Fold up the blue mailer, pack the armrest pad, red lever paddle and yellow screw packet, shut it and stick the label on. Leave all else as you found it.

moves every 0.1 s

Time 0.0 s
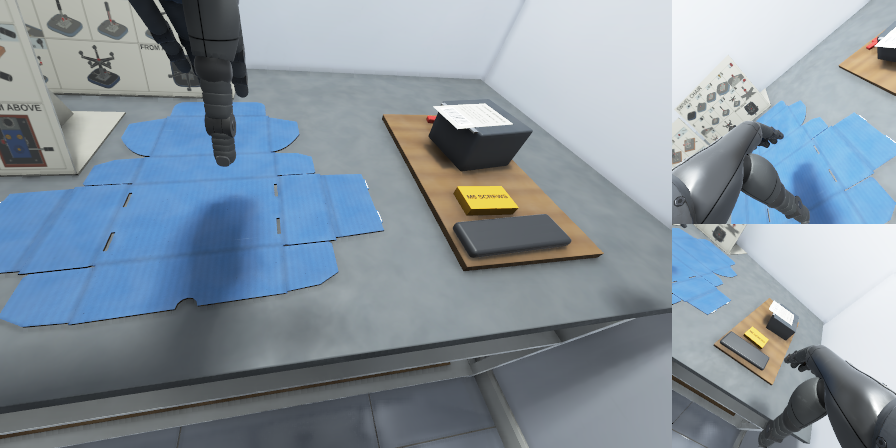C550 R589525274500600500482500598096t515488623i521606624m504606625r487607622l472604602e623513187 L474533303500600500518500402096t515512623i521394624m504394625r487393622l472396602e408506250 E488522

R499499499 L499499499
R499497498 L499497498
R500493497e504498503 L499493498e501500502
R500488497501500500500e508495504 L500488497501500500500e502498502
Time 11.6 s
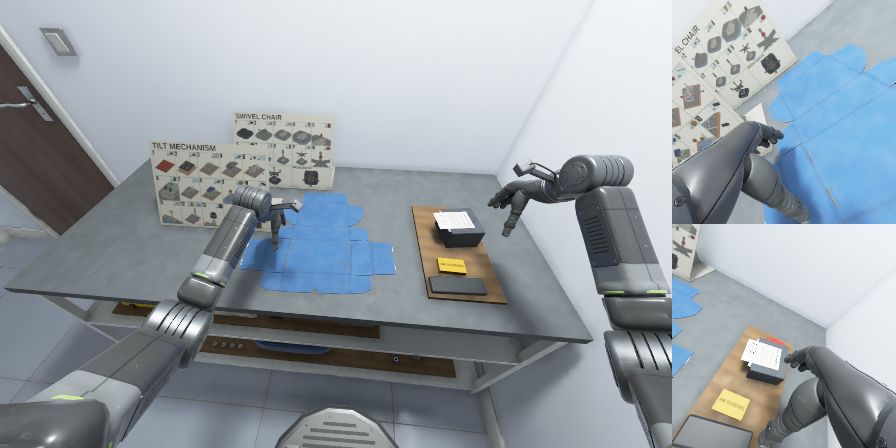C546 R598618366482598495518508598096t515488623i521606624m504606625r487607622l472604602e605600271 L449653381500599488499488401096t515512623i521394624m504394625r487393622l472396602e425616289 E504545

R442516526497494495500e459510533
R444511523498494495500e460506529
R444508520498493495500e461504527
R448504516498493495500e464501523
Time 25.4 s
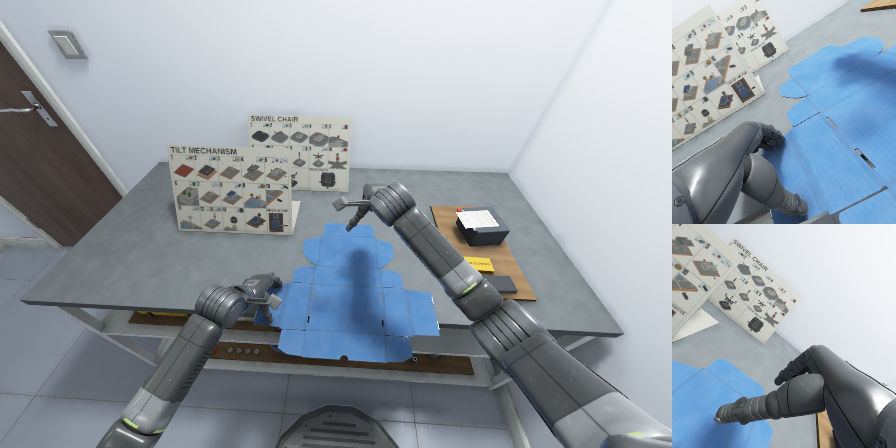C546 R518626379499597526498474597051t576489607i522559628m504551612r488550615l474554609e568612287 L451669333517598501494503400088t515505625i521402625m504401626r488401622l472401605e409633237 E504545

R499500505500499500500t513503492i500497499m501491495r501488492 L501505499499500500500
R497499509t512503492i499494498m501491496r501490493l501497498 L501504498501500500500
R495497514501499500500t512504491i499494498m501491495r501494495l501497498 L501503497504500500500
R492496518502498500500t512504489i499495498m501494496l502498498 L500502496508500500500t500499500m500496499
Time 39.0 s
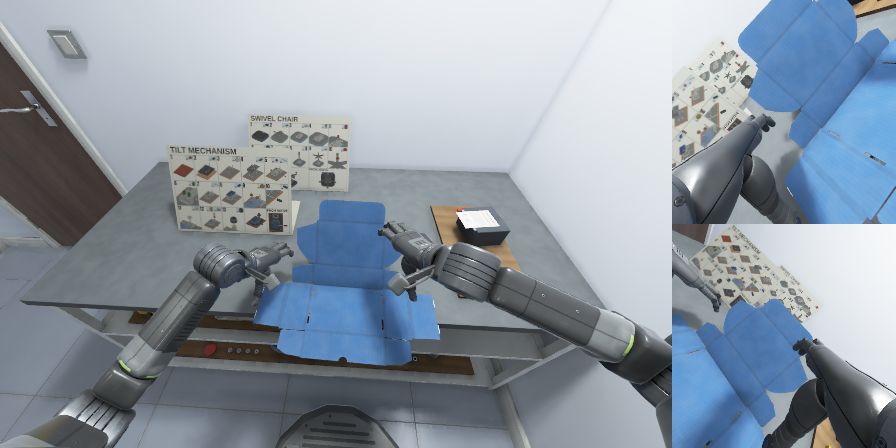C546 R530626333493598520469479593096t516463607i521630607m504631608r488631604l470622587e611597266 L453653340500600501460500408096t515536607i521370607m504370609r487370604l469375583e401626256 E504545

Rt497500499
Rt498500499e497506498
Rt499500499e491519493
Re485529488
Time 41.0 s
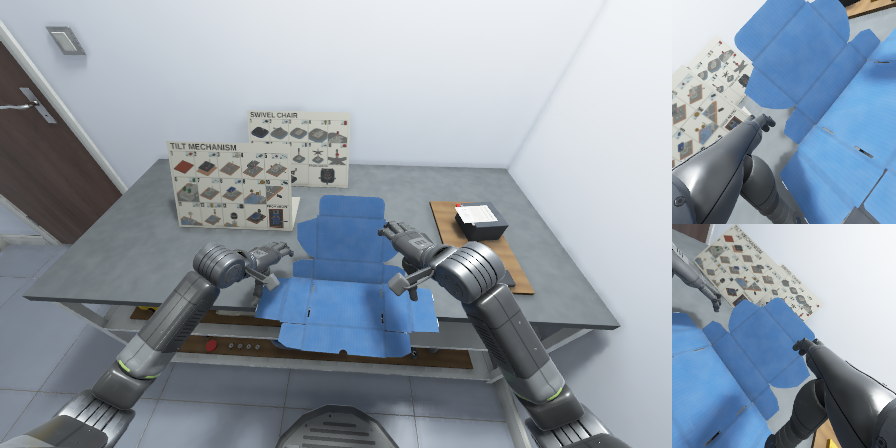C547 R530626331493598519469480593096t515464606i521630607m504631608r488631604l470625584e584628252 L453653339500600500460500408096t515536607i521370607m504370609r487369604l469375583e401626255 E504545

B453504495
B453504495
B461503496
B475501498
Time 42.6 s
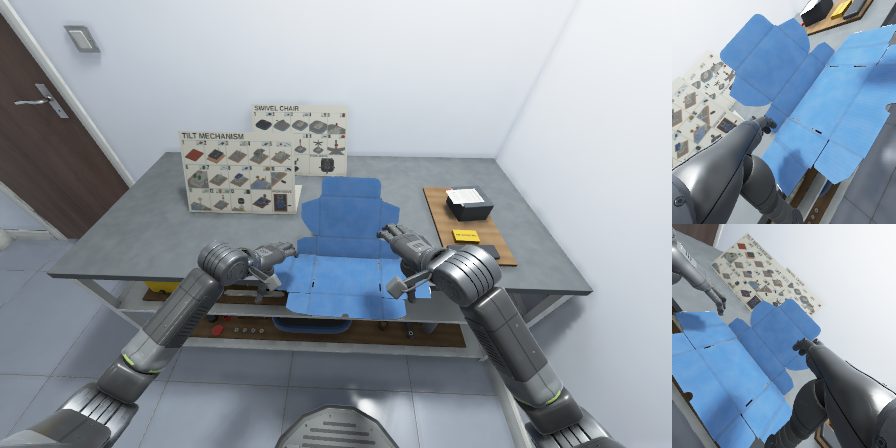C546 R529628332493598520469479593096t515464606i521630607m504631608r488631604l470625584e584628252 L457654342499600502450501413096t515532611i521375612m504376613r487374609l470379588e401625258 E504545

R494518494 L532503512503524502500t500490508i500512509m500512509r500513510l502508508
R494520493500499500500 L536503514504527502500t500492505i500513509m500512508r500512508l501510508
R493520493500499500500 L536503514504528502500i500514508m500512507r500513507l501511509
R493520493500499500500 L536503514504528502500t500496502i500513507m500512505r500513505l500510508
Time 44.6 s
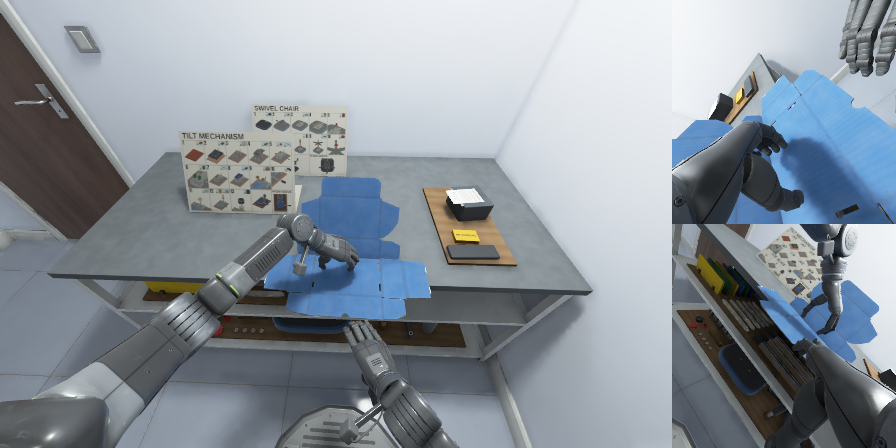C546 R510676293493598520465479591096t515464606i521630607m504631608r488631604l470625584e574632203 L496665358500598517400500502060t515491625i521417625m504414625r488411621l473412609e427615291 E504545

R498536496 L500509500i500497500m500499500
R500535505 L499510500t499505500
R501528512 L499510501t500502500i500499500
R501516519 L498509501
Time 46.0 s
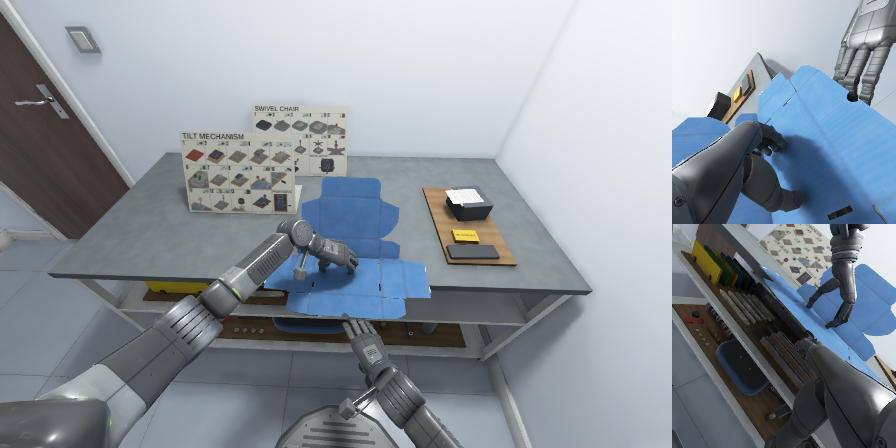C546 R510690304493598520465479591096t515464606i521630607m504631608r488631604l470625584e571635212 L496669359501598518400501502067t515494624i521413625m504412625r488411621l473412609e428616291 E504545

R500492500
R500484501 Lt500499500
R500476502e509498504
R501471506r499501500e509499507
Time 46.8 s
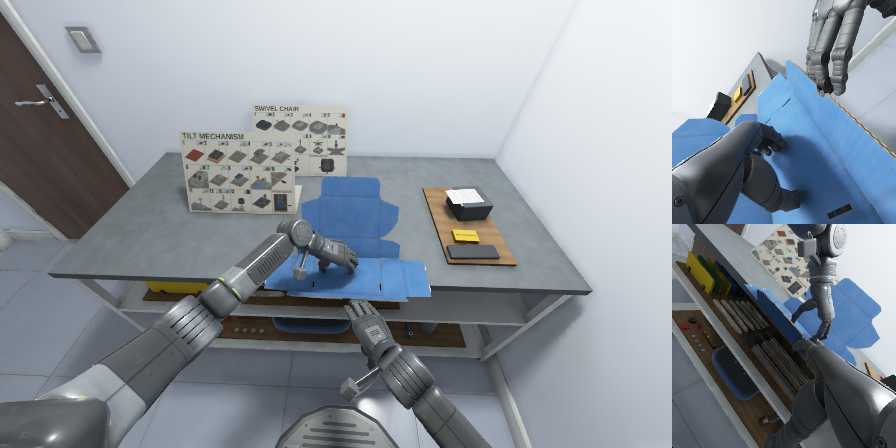C546 R511672309493598519465480592096t515464606i521630607m504631608r487630605l470622588e574635218 L496669359502598518400501502066t515494624i520412626m504412625r488411621l473411609e428616291 E504545

R502483528l499503496
R502490530l499505494
R503497531r499502499l498505493
R502502528r499503498l499504494 Li502500500
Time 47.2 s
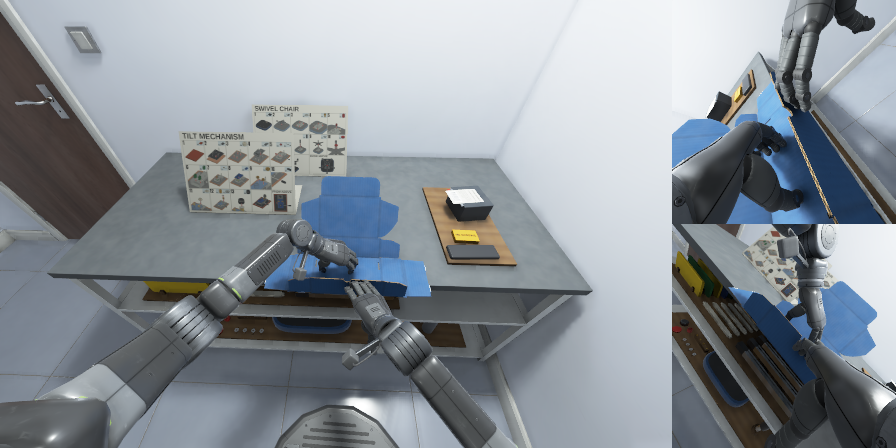C546 R511668321493598519465479591096t515464606i521630607m504631608r489627606l469626583e574636229 L496669359502598518400501501066t515493624i520412626m504412625r488411621l473411609e428616291 E504545

R502505521l500500499
R501505514r498507496l500501500 Lt500501500
R501503507r497507496l500500499
Rr497507496l500500499
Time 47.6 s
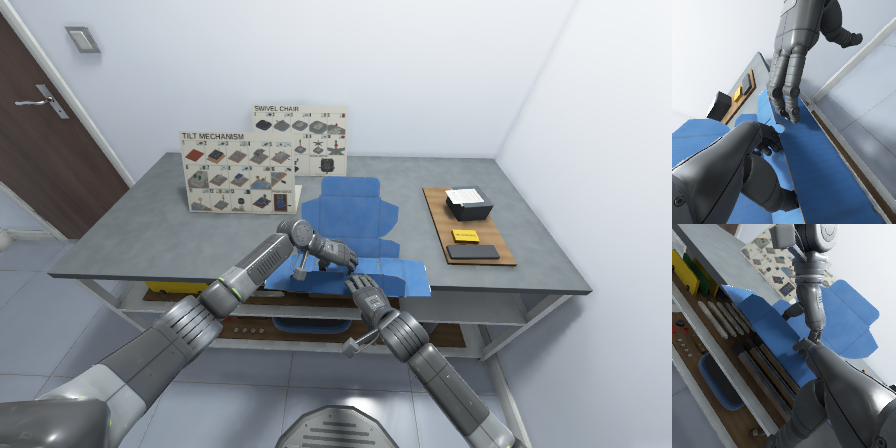C546 R511669325493598520465479591096t515464606i521630607m504631608r488631604l469625583e573636233 L496669359501598518400501501066t515494624i520412625m504412625r488411621l473411609e428616291 E504545

hold
Li503500500
R501501499t500505505i500494505m500494505r499494505l501496505
R500500494t500511509i500489509m500488509r500488510l502492510 Li503501500
R500499485t500512509i500488510m500488510r500487510l502492510 Lt500501500
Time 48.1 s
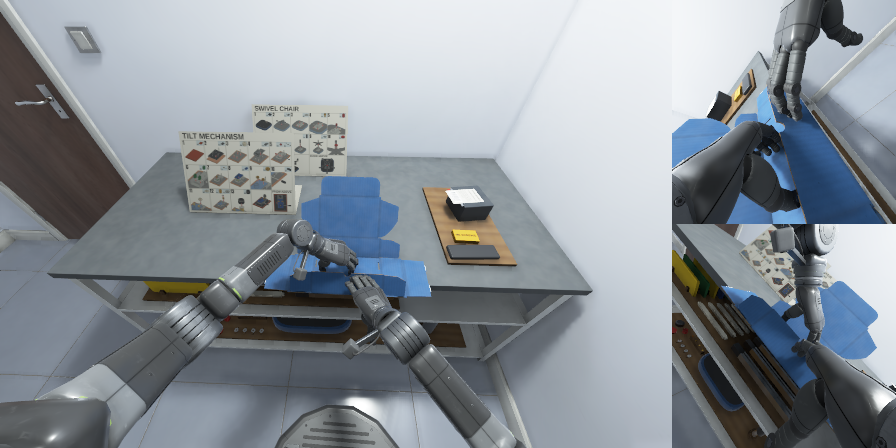C546 R511668324493598521465478591096t515468610i521625611m504625613r488629607l470621587e573636232 L496669359501598518400501501067t515494624i521412625m504412625r488411621l473411609e428616291 E504545

R499500476t500509507i500488509m500488509r500487510l502493507
R499499474t500506504i500487508m500488508r499488508l501491508 Li502501501
R501499476t500504502i500487507m500487506r499488507l500489508
R507495482t500503502i500487505m500487504r500487505l500490508
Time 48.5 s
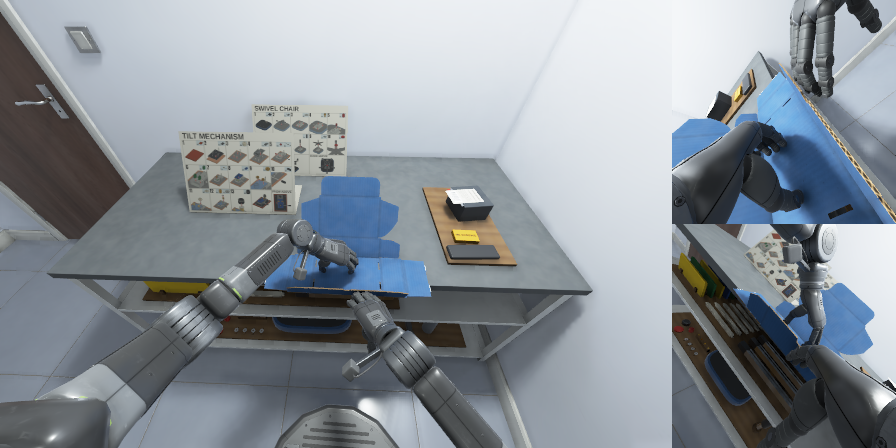C546 R511668314493598520465479591096t515479618i521609622m504610623r488612619l472610598e574636223 L496669359502598518400501501067t515494624i521412625m504412625r488411621l473411609e428616291 E504545

R514486491t500504502i500488503m500488502r500488503l500491506
R519478498t500507504m500490501r500490501l500492505e522493503
R521474502499500501500t500508504i500491500m500488500r500489500l500493504
R522478507498503502500t500510504i500495500m500489500r500488500l501493503 Lt499501500
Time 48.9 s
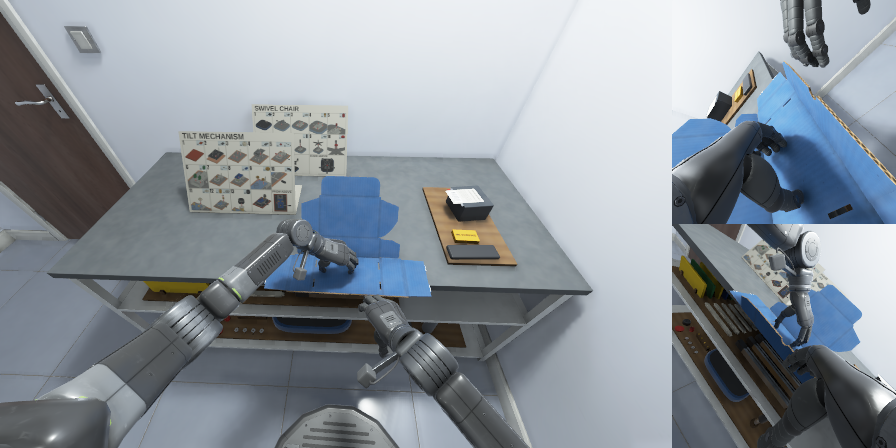C546 R519660311492598520465479591096t515485622i521596625m504595625r488597622l472599605e582633222 L496669359502598518400502501067t515494624i521412626m504412625r488411621l473411609e428616291 E504545

R522485513496506503500t500512503i500495500m500495500r500495500l501491504
R522492519494509505500t500511501i500495500m500497500r500495500l500497501
R523497523493511506500t500510500l500497501
R523500525492513507500t500506500i500499500m500499500l500498501
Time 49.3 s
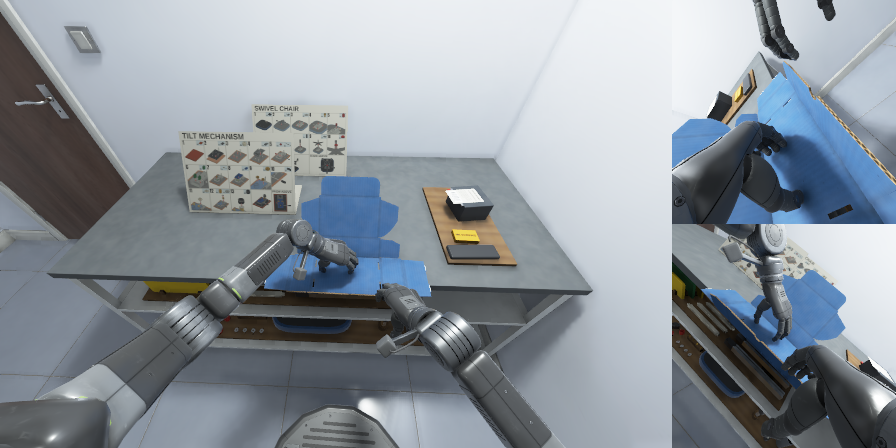C546 R528655318487598513478484596075t515499624i521589625m504589625r488589621l472592608e585632227 L496669359502598518400502501067t515494624i521412626m504412625r488411621l473411609e428616291 E504545

R522500526492513507500t500509501i500494500m500496500
R522500526492513508500t500502500i500499500m500499500
R522500525492513508500t500503500i500498500m500499500 Li502500500
R519500521493512506500t500513499i500495500m500498499
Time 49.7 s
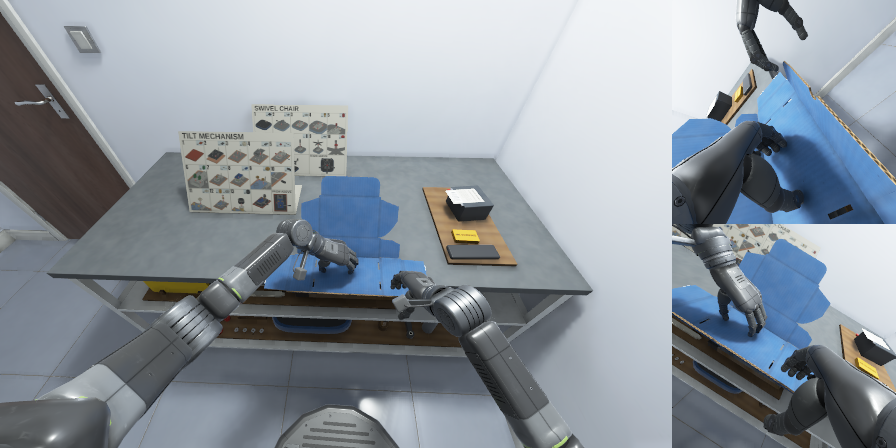C546 R537656328478597505498495600067t515505625i521586625m504587625r488588621l472590609e584632235 L496669359502598518400502501067t515494624i521412626m504412625r488411621l473411609e428616291 E504545

R514500516495509504500t500501500i500501500m500501500
R508500509497505502500
R503499504
Lt498500500
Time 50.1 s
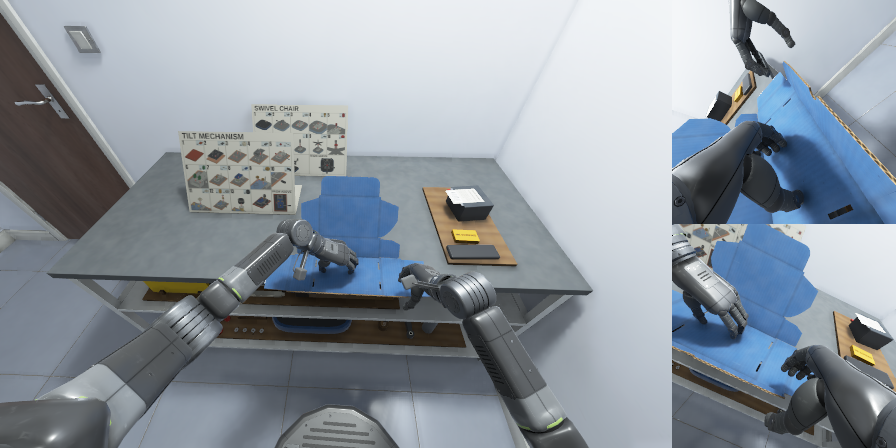C546 R541656332474597502507500600066t515507625i521587625m504587625r488588621l472590609e583632238 L496669359502598518400501501067t515494624i521412625m504412625r488411621l473411609e428616291 E504545

hold
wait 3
R499501501
hold
hold
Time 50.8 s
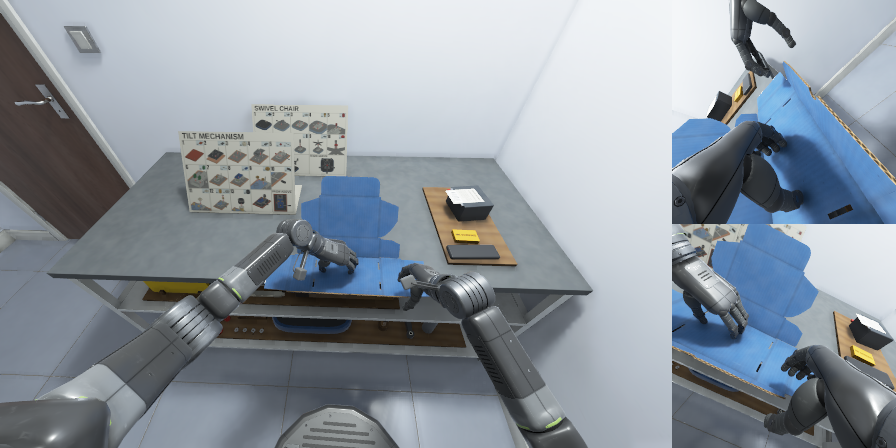C546 R541656332474597502507500600066t515506625i521587625m504587625r488588621l472590609e583632238 L496669359502598518400501501067t515494624i521412625m504412625r488411621l473411609e428616291 E504545

hold
R501505505
R502510510500499500500
R503517517
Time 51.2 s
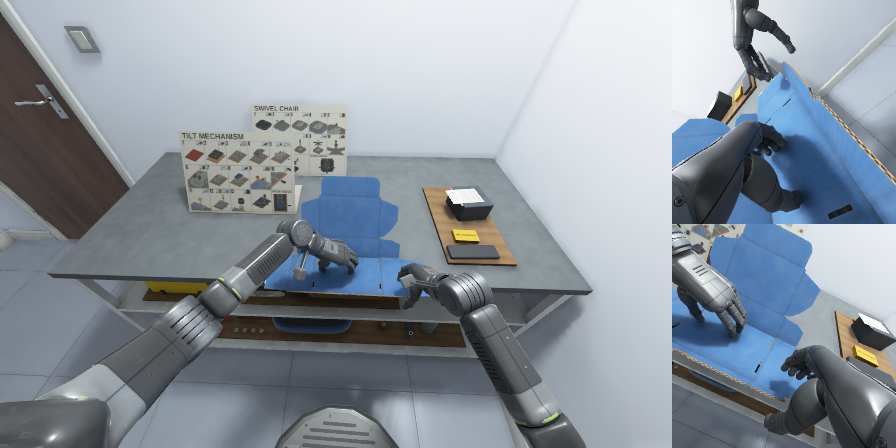C546 R542659335474597502506500600066t515506625i521587625m504587625r488588621l472590609e583632239 L496669359502598518400501501067t515494624i521412625m504412625r488411621l473411609e428616291 E504545

R503520522500499500500 Lt499500501
R502514527500499500500
R499504531
R493496532 Li501500500
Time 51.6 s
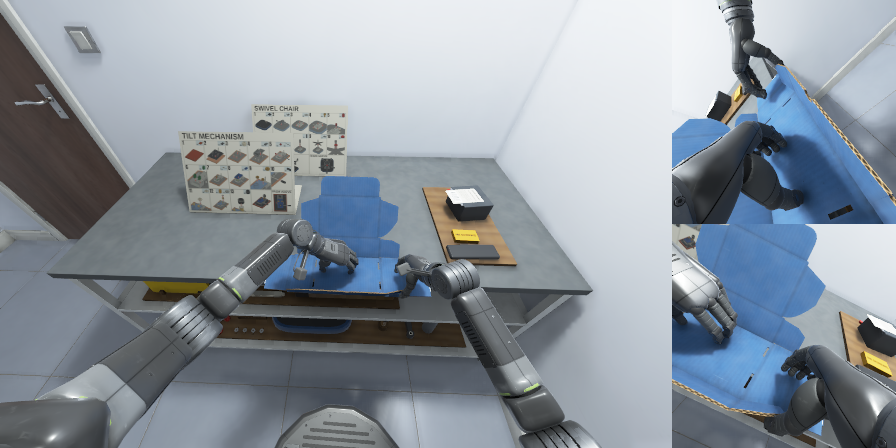C546 R542664347474597501505500600068t515505625i521587625m504587625r488588621l472590609e580631248 L496669359501598518400501501067t515494625i521413625m504412625r488411621l473411609e428616291 E504545

R486494531 Lt500499500i500502500m500501500
R479494527t501502500 Lt501491500i500506500m500503500
R472497521 Lt501484499i500509500m500505500
R467500513 Lt501482499i500510500
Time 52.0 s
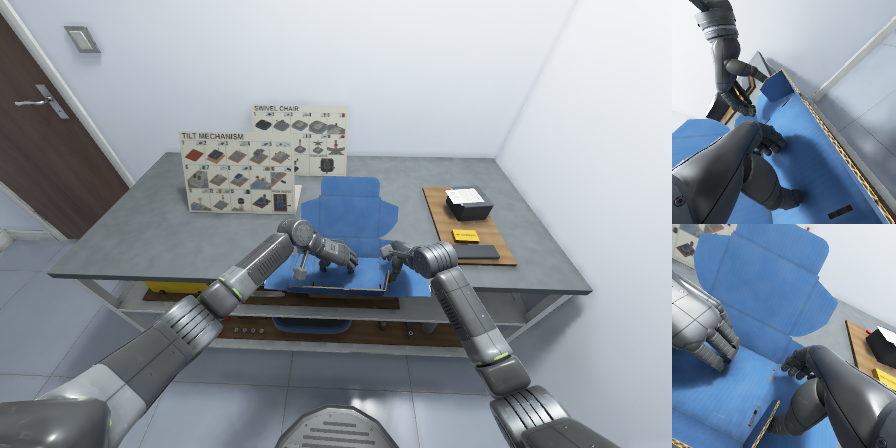C546 R534662356474597501505500600068t514505624i521587625m504587625r488588621l472590609e573630259 L496669359501598518400501501064t514493625i520413625m504415625r488411621l473411609e428616291 E504545

R466502506e484500510 Lt501485499i500509500m500502500
R474502500t502502500e494498506 Lt502493500i500506501m500499500
R487501499e501498503 Lt502499500i501504501m500498500
R505499503e508497503 Lt502502500i501503500m500497500
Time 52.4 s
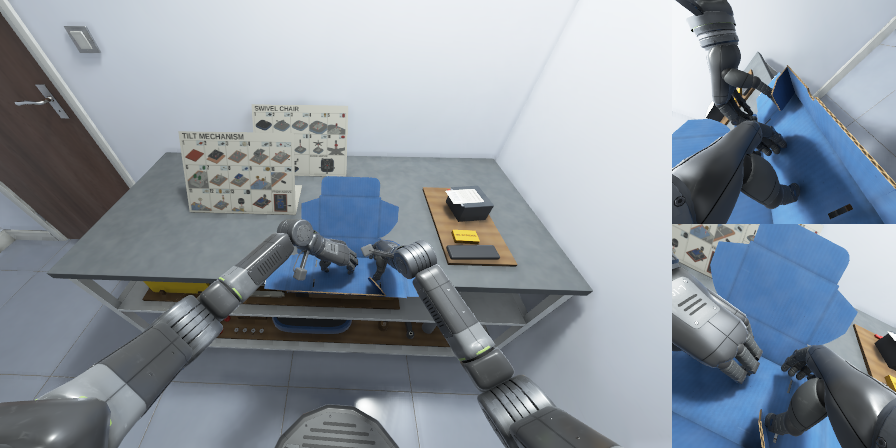C546 R524663357474597501505500600065t515507624i521587625m504587625r488588621l472590609e569629262 L496669359501598518400501502056t514485625i520414626m504416625r488411621l473411609e429616291 E504545

R521498507 L497509499t502504500i501502500
R531501506499500500500 Lt502505500i501501500m500498500
R534504503498500499500
R535503504494499495500t500499500 Lt501505500i500499500
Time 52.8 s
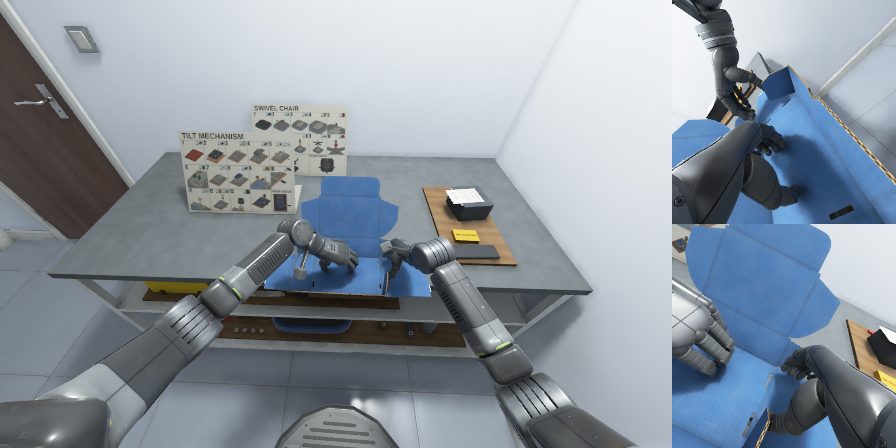C546 R537663359476597499505503600065t516507624i521587625m504587625r488588621l472590609e576627263 L496669359501598518400501502057t514486624i521414625m504414625r488411621l473411609e428616291 E504545

R534501508490499491500t499499500 Lt501506500m500499500
R530499514486499490500
R526499518483499490500
R517500524482499494500
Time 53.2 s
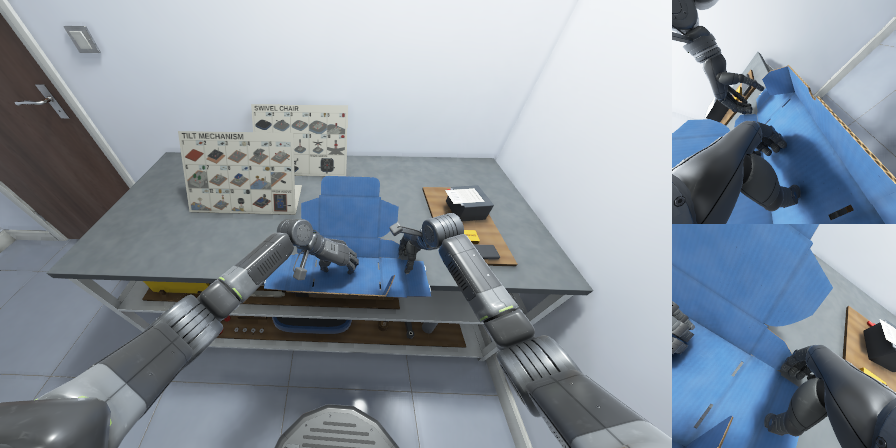C546 R550664365489597477505523597066t515506624i521587625m504587625r488588621l472590609e578619275 L496669359501598518400501502059t514487624i520414625m504413625r488411621l473411609e428616291 E504545

R508500527483500499500
R496499517489502507500 Lt501506500
R488498503497505513500
R486497487506504511500
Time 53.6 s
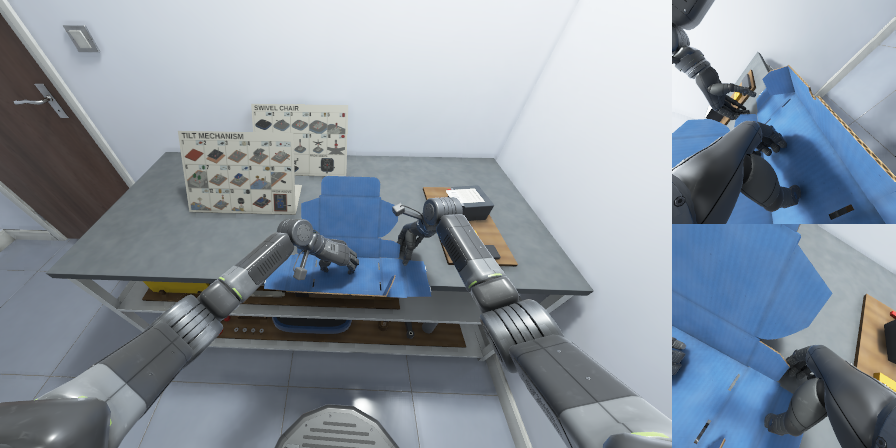C546 R547663369477591466504536593066t515506624i521587625m504587625r488588621l472590609e572610286 L496669358502598518400501502060t514488624i521414625m504413625r488411621l473411609e429616290 E504545

R487495475513503506500
R485499468519501502500
R482504468522500500500
R475505475519500500500
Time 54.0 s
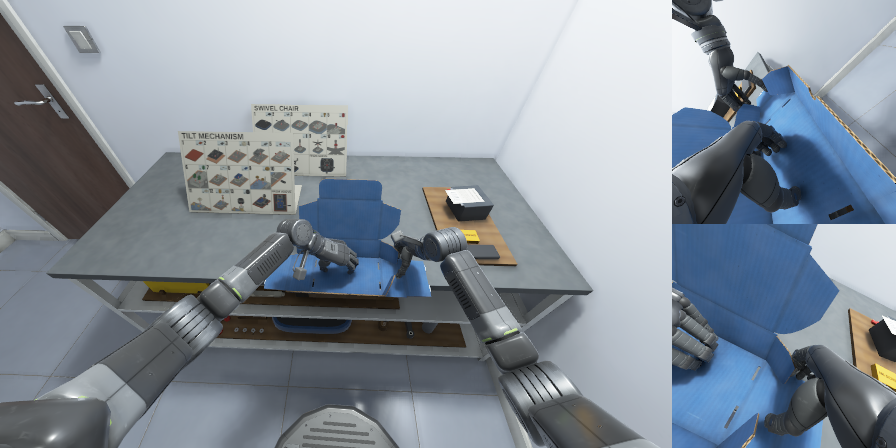C546 R541663358474596493505509599067t515506624i520589625m504587625r488588621l472590609e577624267 L496669359502598518400501502061t514489624i520414625m504413625r488411621l473411609e428616291 E504545

R469504484513500500500i501499500
R466503493507499500500
R466503499
R468502501500500500500i501499501
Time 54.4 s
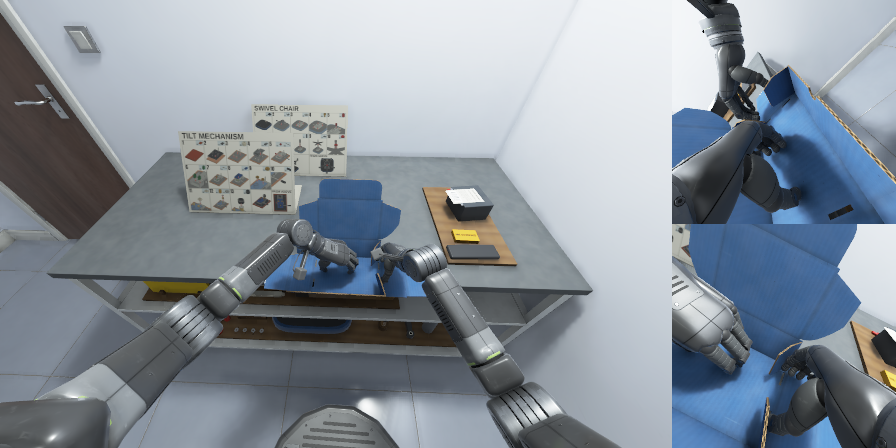C546 R527664356474597502505500600066t514506624i521588625m504587625r488588621l472590609e572630260 L496669359502598518400501502062t514490624i520414625m504413625r488411621l473411609e428616291 E504545

R471502501
R479501501t502499500e491499506
R488500501e500497506
R500500501t502499500
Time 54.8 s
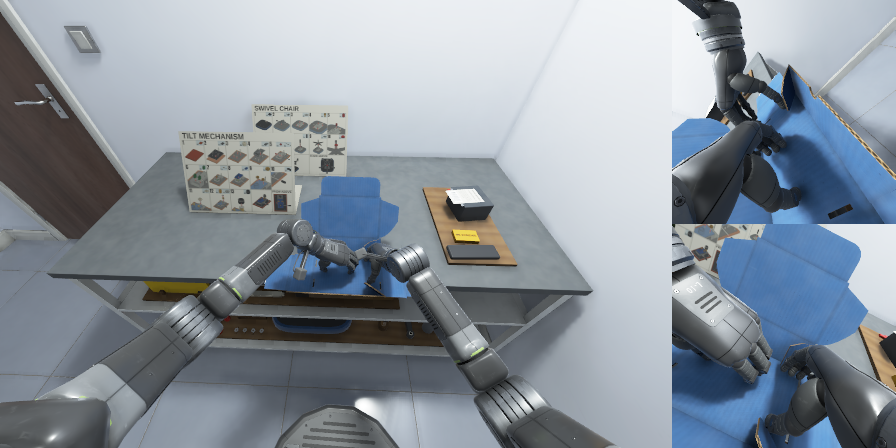C546 R520665356474597501505500600066t514506624i521586626m504587625r488588621l472590609e568630262 L496669359502598518400501502062t514490624i520413625m504413625r488411621l473411609e429616291 E504545

R509500500t502499500i500501499
R521499499
R530499498i500502499
R536499498
